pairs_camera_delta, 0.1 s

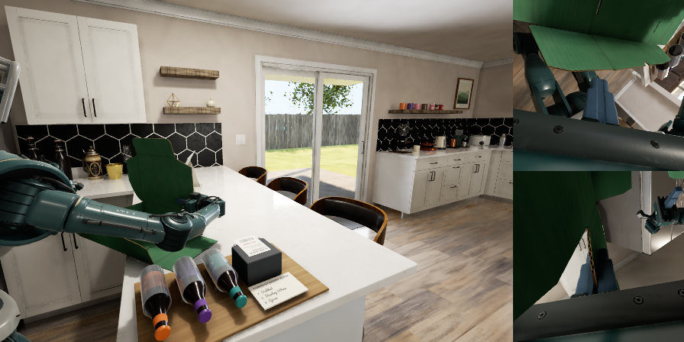R -335 127 1028, -87 -8 48, -48 20 -85, 3. L -747 165 956, 56 79 -26, 69 -62 -38, 0. Base. Camera 466, -1 -98 -20

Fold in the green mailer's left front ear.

R: position x=+0 y=+2 z=+1 rotation rx=-0.5 ry=+0.3 rz=-0.1 grip=-2 | L: position x=-31 y=+45 z=-17 rotation rx=-6.0 ry=+0.4 rz=+1.0
